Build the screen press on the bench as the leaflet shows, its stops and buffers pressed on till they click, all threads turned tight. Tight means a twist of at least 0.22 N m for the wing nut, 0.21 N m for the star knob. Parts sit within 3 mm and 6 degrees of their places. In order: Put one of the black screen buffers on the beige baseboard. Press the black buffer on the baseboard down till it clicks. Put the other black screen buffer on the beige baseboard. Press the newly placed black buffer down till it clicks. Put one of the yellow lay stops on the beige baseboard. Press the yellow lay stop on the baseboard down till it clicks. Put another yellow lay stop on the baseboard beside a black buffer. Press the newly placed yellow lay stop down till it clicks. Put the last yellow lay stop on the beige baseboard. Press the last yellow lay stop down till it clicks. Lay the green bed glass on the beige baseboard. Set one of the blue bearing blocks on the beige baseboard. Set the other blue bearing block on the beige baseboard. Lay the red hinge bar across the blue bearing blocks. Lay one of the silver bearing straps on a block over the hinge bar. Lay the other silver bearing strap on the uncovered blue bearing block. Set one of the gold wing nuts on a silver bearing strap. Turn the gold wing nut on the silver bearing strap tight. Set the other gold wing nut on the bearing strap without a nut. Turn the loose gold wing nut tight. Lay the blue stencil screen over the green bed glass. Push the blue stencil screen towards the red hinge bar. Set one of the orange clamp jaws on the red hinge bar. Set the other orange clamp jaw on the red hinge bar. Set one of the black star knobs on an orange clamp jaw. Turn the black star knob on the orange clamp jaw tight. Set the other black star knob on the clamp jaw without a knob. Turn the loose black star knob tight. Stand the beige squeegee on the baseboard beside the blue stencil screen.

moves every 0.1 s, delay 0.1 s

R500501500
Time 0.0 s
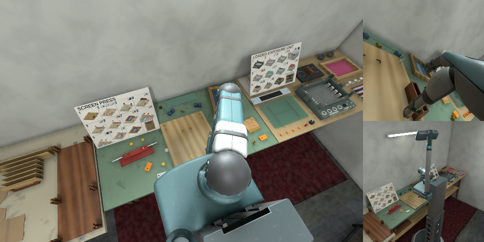C560 R541730346508588547522452585096t515488623i521606624m504606625e548635357

R502499509499500500500
R505497524496500500500
R508492539494500501500
R509485548493499501500
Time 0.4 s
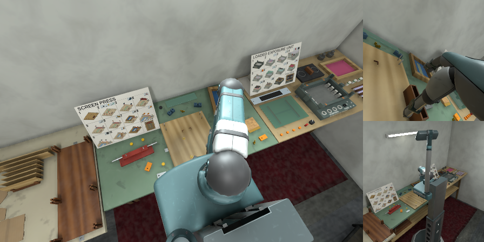C560 R543729353507589544522455587096t515488623i521606624m504606625e548630358

R510478550492499501500
R510472548491499501500
R509466544491499501500
R508460540491499501500
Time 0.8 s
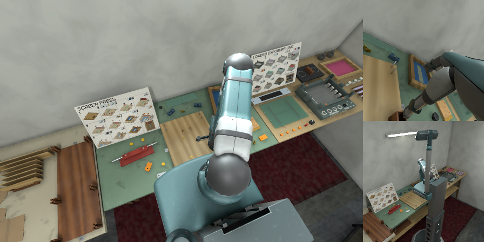C560 R546720373505594534522466591096t515488623i521606624m504606625e548602359

R506456534491499502500
R505452529491500502500
R504449523491499501500
R503446516491499501500
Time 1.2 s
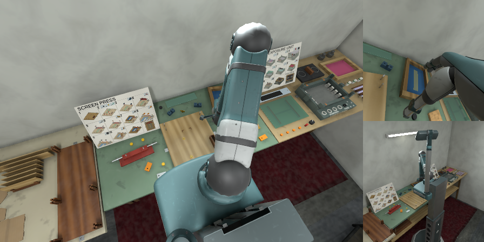C560 R549701386503598522522478595096t515488623i521606624m504606625e545572348

R501445509491499501500
R500445503491499501500
R499446498491499501500
R498448494492500501500
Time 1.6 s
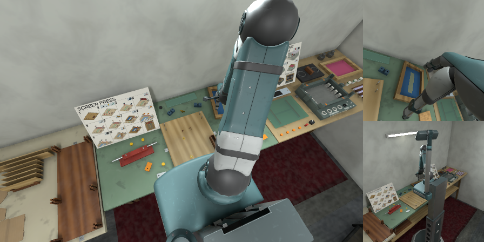C560 R549677389502600509520491597096t515488623i521606624m504606625e541548329

R497456491493500501500
R497467491495500501500
R499481494497500500500
R500493498498500500500
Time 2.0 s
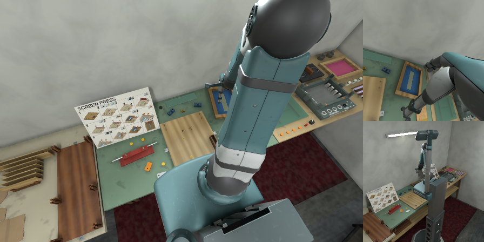C560 R548660385500600501520499598096t515488623i521606624m504606625e537536309

hold
hold
hold
hold
hold
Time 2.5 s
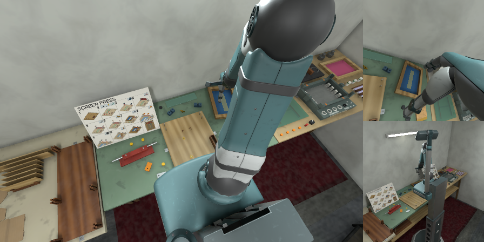C560 R548659384500600500520500598096t515488623i521606624m504606625e536535307

R500502501
hold
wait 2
R500502500
R500506500e499504497
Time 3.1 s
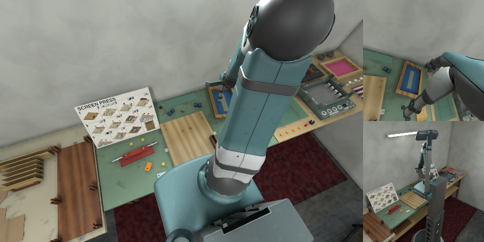C560 R548660385500600500520500598096t515488623i521606624m504606625e536535307

R500511500e499509497
R500516500e499514496
R500519500e499518497
R500524500e500521499
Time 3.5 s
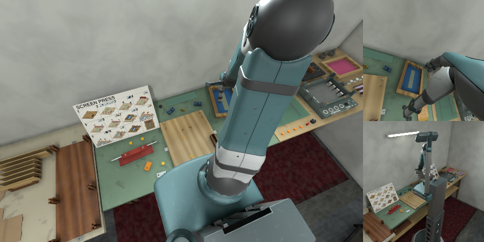C560 R548660385500600500520500598096t515488623i521606624m504606625e536534307

R500528500e500522502
R500527500e500522502
R500524500e500520499
R500522500e500520498
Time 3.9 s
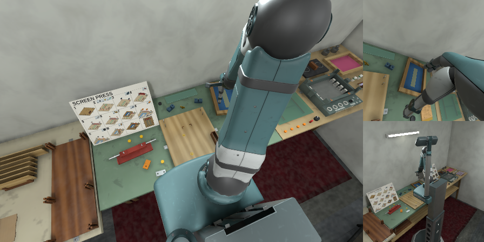C560 R548661385500600500520500598096t515488623i521606624m504606625e537535309

R500521500e499520496
R500523500e499521497
R500523500e499521497
R500523500e500521498
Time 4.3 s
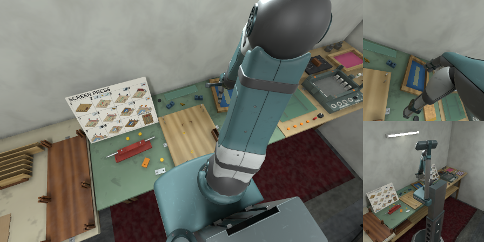C560 R548661385500600500520500598096t515488623i521606624m504606625e537535309

R500522500e499520497
R500523500e499521498
R500522500e499520497
R500521500e499520496
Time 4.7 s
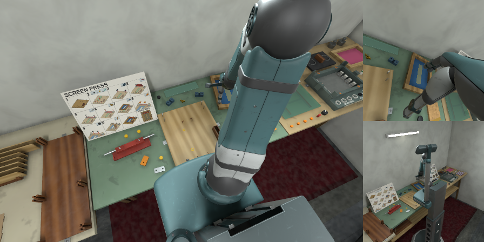C560 R548661385500600500520500598096t515488623i521606624m504606625e537535309

R500522500e499520496
R500523500e499521497
R500523500e499521498
R500523500e499520498
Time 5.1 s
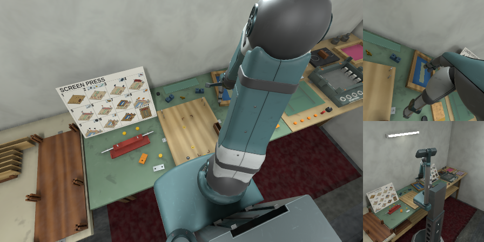C560 R548661385500600500520500598096t515488623i521606624m504606625e537534309

R500522500e499520497
R500522500e499520497
R500522500e499520497
R500522500e499520497
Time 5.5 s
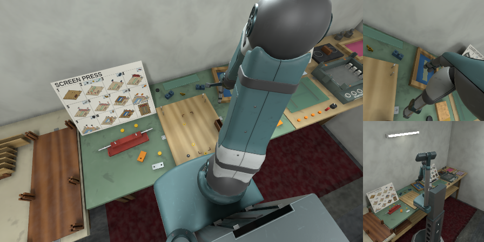C560 R548661385500600500520500598096t515488623i521606624m504606625e537535309

R500523500e500521498
R500522500e499520497
R500519500e499519494
R500514500e498516492
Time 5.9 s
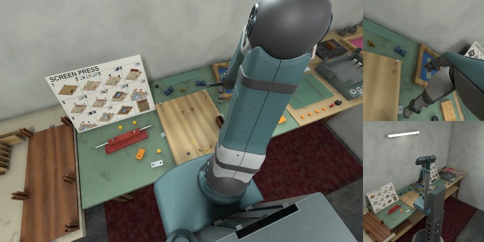C560 R548661385500600500520500598096t515488623i521606624m504606625e537535309

R500509500e499509493
hold
hold
R489500497500497500500
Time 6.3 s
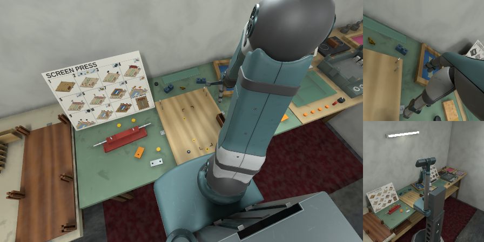C560 R548659385500600500520500598096t515488623i521606624m504606625e536535307

R476498494500494500500
R461497490500490500500
R451497488500487500500
R446498486500486500500
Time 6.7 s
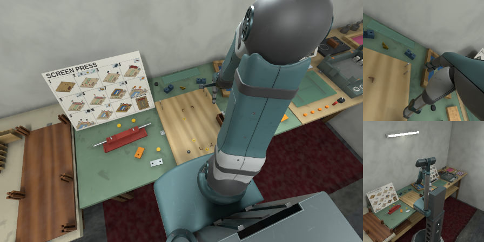C560 R537658382500600500509500600096t515488623i521606624m504606625e534534304

R444498486500485501500
R443499485500485501500
R442500486500484501500
R441500486499484501500
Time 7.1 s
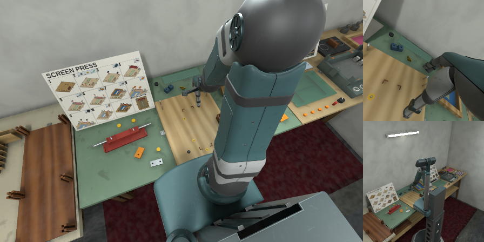C560 R515657376501600501488499599096t515488623i521606624m504606625e528532299

R441500486499484501500
R441500485500484501500
R441500484500484501500
R441500484500484501500
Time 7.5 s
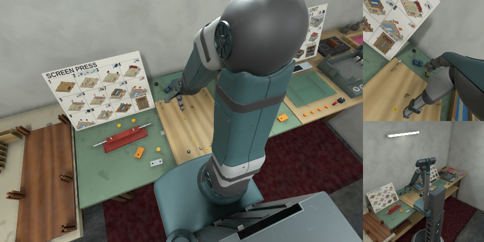C560 R493656370501600500466500594096t515488623i521606624m504606625e523532298

R441500484500484501500
R441500484500485501500
R441501484499486501500
R441501484499486501500
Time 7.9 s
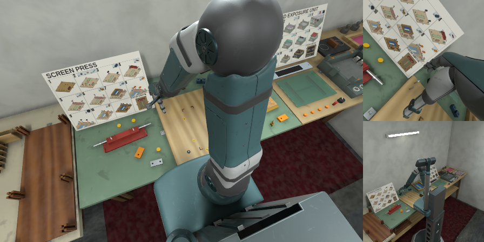C560 R470656365501600501446500584096t515488623i521606624m504606625e517533298

R441501484500486501500
R442500484500487501500
R442500483500488501500
R443501483500488501500
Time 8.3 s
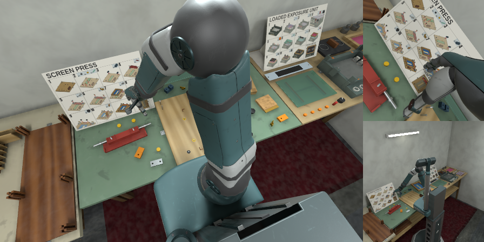C560 R448655359501600500431500573096t515488623i521606624m504606625e509535300

R443502483500489501500
R443502484499490501500
R443502484499490500500
R445502484500491500500
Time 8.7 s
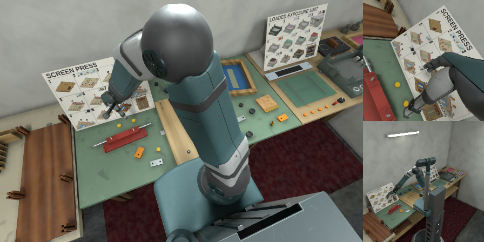C560 R425656353501600500421500561096t515488623i521606624m504606625e499539301

R449502485500492501500
R459503487500494501500
R471504491500496501500
R484503495
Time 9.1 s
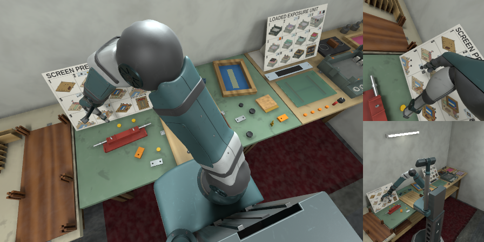C560 R407656348501600500415501552096t515488623i521606624m504606625e489544302

R494502497500499501500
hold
hold
hold
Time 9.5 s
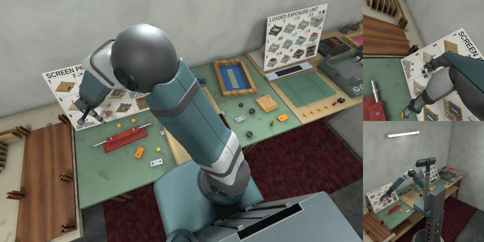C560 R404657347500600500414500551096t515488623i521606624m504606625e486546302

Ri499500500m500493500
Ri497500500m500467494
Ri495500500m501444473
Ri495500500m502448457
Rm502471460
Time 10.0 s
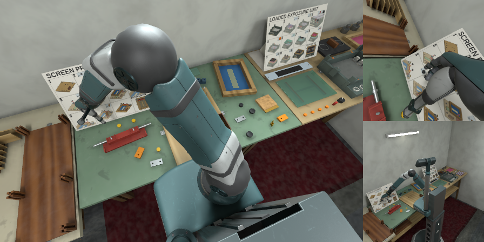C560 R404657347500600500414500551080t515488623i517605624m504561610e486546302

hold
Rm500498491
Rm500500494
hold
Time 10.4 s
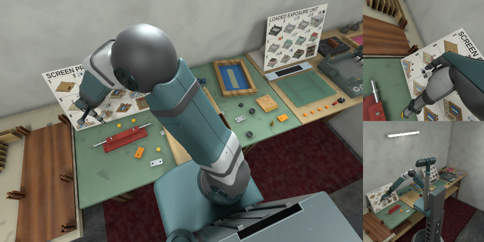C560 R404657347500600500414500551072t515488623i515605624m506543578e486546302

hold
B500500503
B500500510
B500500520
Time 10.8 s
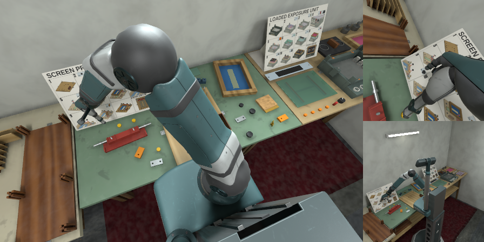C560 R404657347500600500414500551072t515488623i515605624m506544574e487546302

R499501499 B500500530
B500500539
B500500548
B500500555
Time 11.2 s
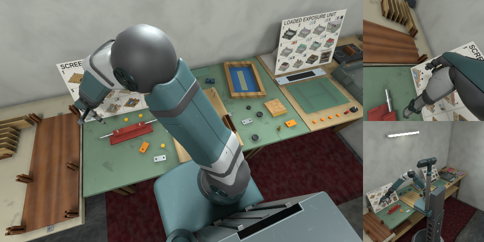C560 R403657347500600500414500551072t515488623i515605624m506544574e487546303

B500500562
R500501499 B500500569
B500500574
B500500578
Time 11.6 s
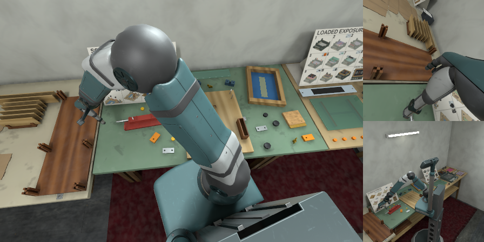C560 R403657347500600500414500551072t515488623i515605624m506544574e487546303

B500500582
B500500584
B500500586
B500500586
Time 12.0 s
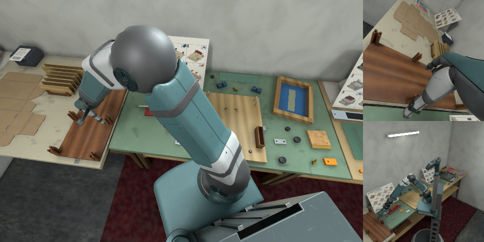C560 R403657347500600500414500551072t515488623i515605624m506544574e488546303

B500500585
B500500582
B500500579
B500500575
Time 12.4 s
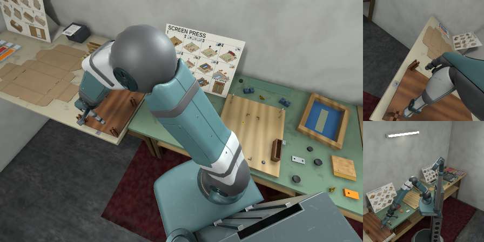C560 R403657347500600500414500551072t515488623i515605624m506544574e488546303

B500500569
B500500562
B500500555
B500500548
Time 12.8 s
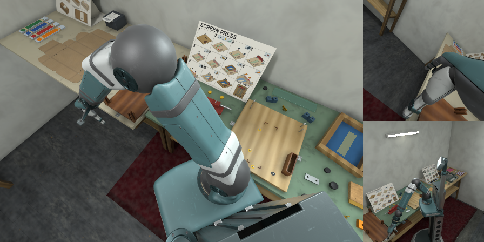C560 R404657347500600500414500551072t515488623i515605624m506544574e487546303

R500501500 B500500540
B500500531
R501501501 B500500521
B500500511
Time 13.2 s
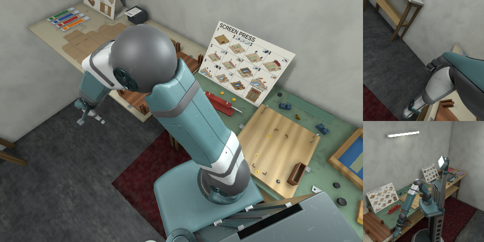C560 R404657347500600500414500551072t515488623i515605624m506544574e487546303

R501501501
hold
hold
hold
hold
